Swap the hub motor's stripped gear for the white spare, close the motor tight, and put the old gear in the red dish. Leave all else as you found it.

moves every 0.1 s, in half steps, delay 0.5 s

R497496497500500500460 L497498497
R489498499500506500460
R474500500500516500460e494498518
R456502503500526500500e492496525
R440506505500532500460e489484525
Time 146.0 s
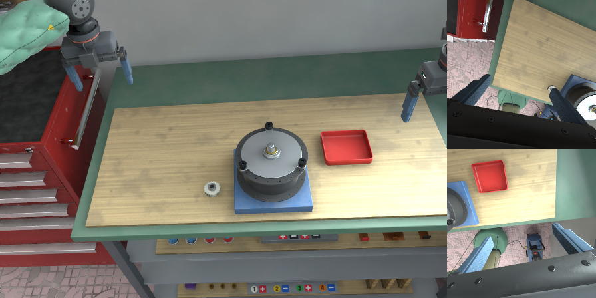C550 R599658397500600500599500510110e636659289 L418654431500600500599500511110e331618340

R423508507500534500463e485472525
R403510507500536500500e480464532
R391514509500536500500e475458536 L497496497
R385516511501534502500e469454544
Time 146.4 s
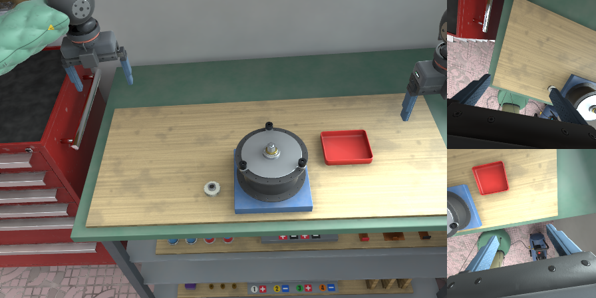C550 R595659397500600500600500502078e636659290 L418654431500600500599500511110e331618340

R381520512501536502500e464450548
R379520514500536500500e459446551
R378522512500536500500e453446557
R381524512501536502500e450450556
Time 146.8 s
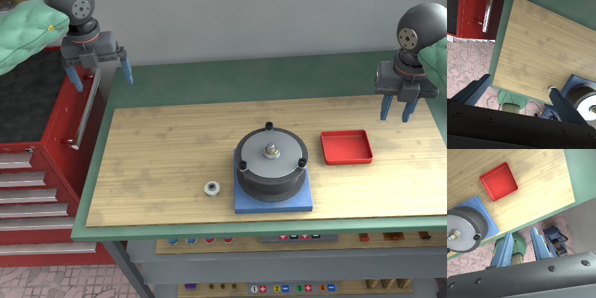C550 R577662399500600500597500475033e633654295 L418654431500600500599500511110e331618340

R385528511501534502500e449452557
R392528511501536502500e446454557
R407530509501536502500e454476558
R425530507501534502500e466502556
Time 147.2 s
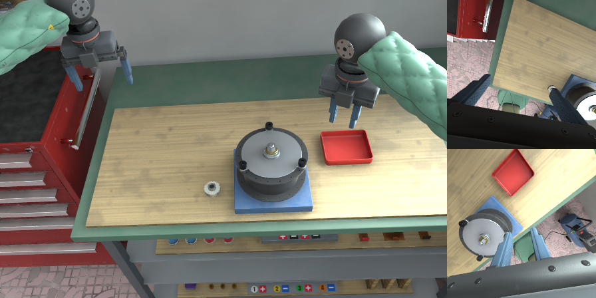C550 R551667403501600500587499450033e626643304 L418654431500600500599500511110e331618340

R447528505501532502500e473504546
R466526502500528500500
R484516500500518500500
hold
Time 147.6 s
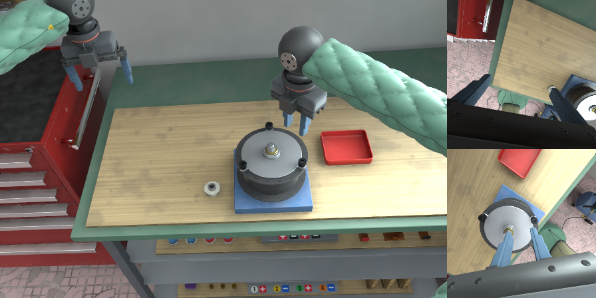C550 R529673405501600500572499431033e616632314 L418654431500600500599500511110e331618340

R497498497
hold
hold
hold
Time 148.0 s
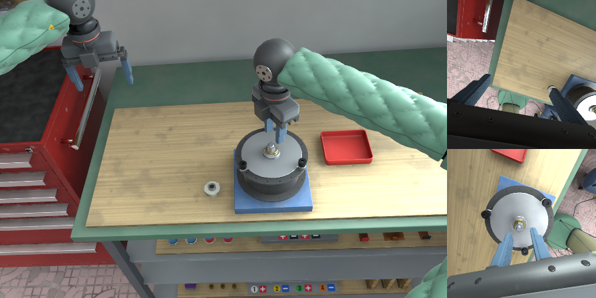C550 R517681407501600500552499415033e611631321 L419654431500600500599500511110e332618340

R497496497
R496492495
hold
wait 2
R497504500
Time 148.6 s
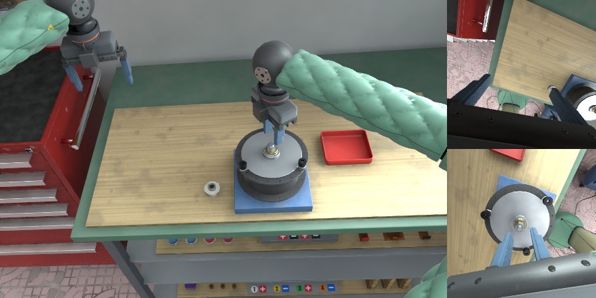C550 R517681407500600500551500414033e610631322 L418654431500600500599500511110e331618340

R496514501500498500500
R496524501500496500500
R496530501500496500500
R496534501
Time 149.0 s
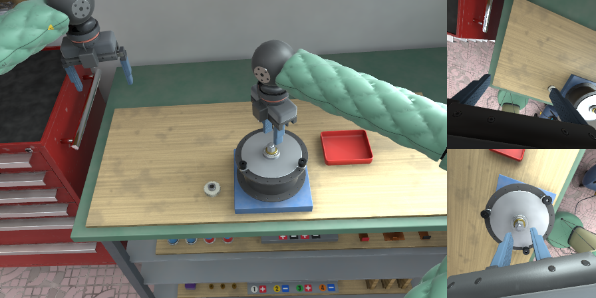C550 R516681407500600500551500414033e610631322 L418654431500600500599500511110e331618340

R496532498e496508514
R499522496
R499512496
hold
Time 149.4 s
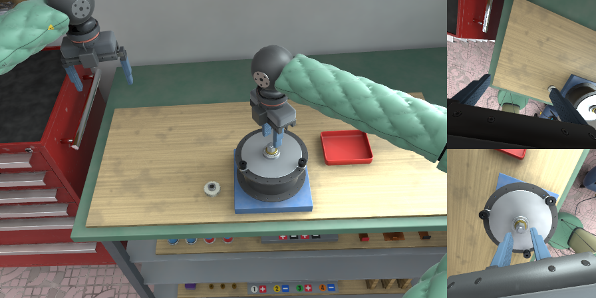C550 R516685407500600500552499415033e610633323 L418654431500600500599500511110e331618340

hold
R499496498502500499467
hold
R497496497500500500500
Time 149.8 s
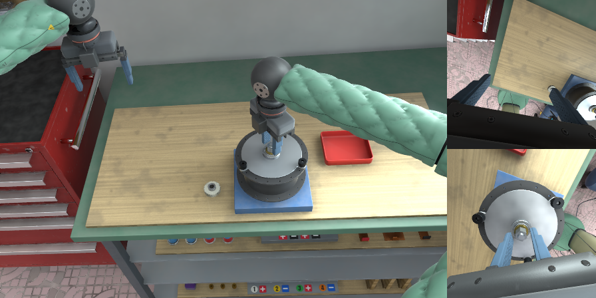C550 R516692408500600500553500415033e611634324 L418654431500600500599500511110e331618340

hold
hold
hold
R497496497500492500500
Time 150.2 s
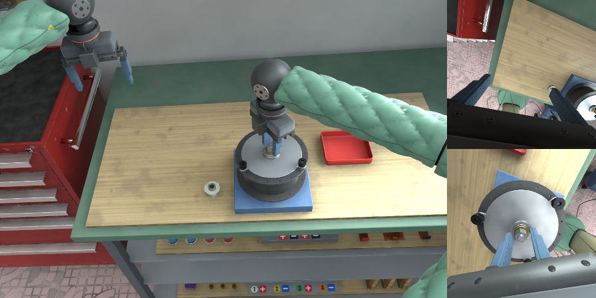C550 R516692408501600500553500415033e611635324 L418654431500600500599500511110e331618340

R497496497500456500500
R497496497500416500500e498518517
R497496497500398500500
R497496497500396500500e500522518
R499496498500394500500
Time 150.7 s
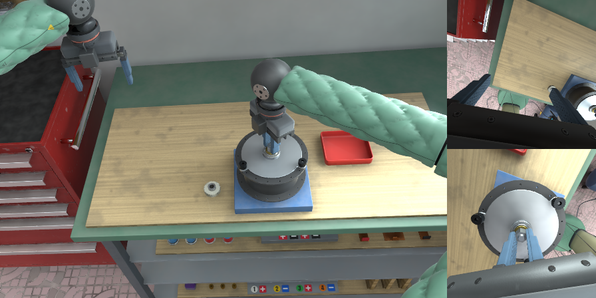C550 R516692408500600500553500415018e611635324 L418654431500600500599500511110e331618340

R497496497499394498500e497520518
R497496497499394498500
R497496497500396500500e496516517
R497496497500396500500
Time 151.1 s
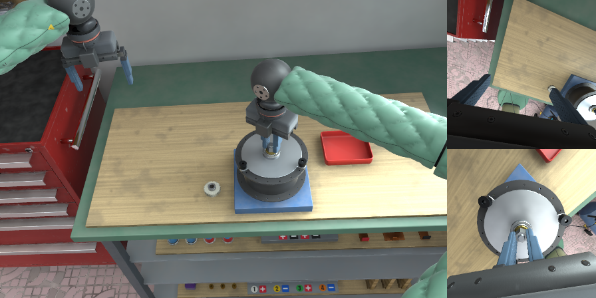C550 R516692408501600500588500453018e612638325 L418654431500600500599500511110e331618340

R497496497499396498500
R497496497499398498500e496518517
R497496497498394501500
R497496497498396501500e497516515
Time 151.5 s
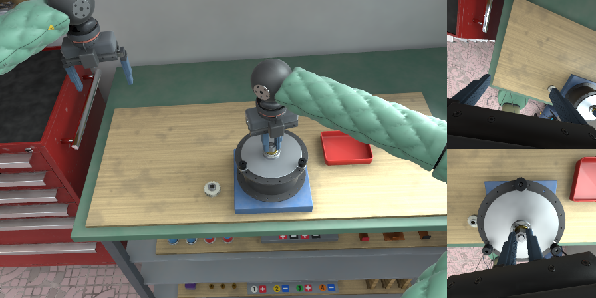C550 R516692408501600500595499531018e613643327 L418654431500600500599500511110e331618340

R497496497500396500500
R497496497500394500500e494514515
R496496495499396498500
R496496495499396498500e496518517
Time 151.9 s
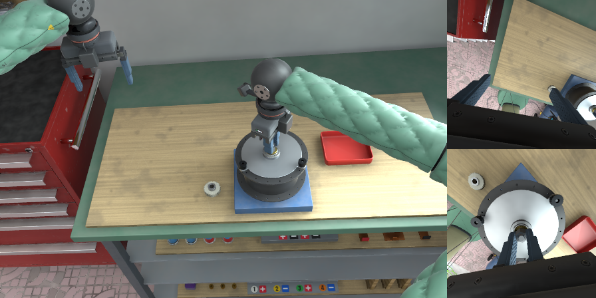C550 R516692408501600500554499584018e614647328 L418654431500600500599500511110e331618340

R496496495498394501500
R496496495498396501500e496514514
R496496495499396498500
R496496495499394498500e494514515
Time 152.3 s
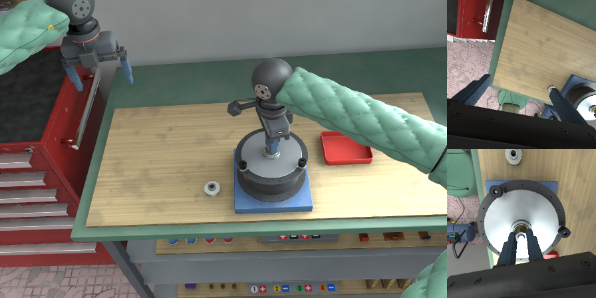C550 R516692408500600500476500597018e614650330 L418654431500600500599500511110e331618340

R496496495497394500500
R498496494497396500500e496516514
R499496496498404501510
R499496496500440500508
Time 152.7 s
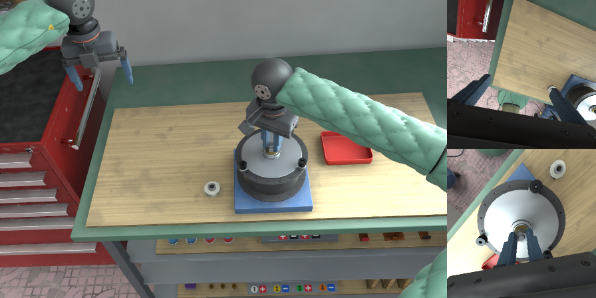C550 R516692408500600500410500543018e615653331 L418654431500600500599500511110e331618340

R499496496499486498500
R497498497497542500500e492490506
R497498497500586500500
R499496496500604500500e493488504
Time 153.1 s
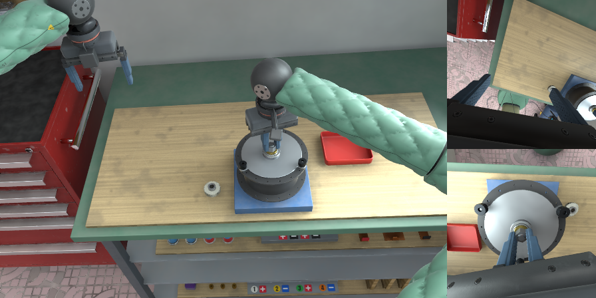C550 R516692408501600500403501474018e615656332 L418654431500600500599500511110e331618340

R499496498500608500500
R499496498500608500500e491488505
R497498497500604500500
R497496497502604499500e493486504
